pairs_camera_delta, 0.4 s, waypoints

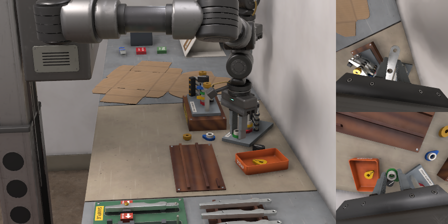R 203 59 1625, 2 93 37, -50 -31 80, 30. L 258 -183 1912, 2 93 37, 84 19 -50, 23. Base. Camera 730, -2 -93 -37

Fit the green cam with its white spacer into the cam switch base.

R: position x=+11 y=-67 z=+11 rotation rx=-0.1 ry=+0.0 rz=+0.1 grip=-6 | L: position x=-1 y=+1 z=+1 rotation rx=-0.1 ry=+0.0 rz=+0.0 grip=-10 | base forward=+0 left=+0 turn_left=+0.0
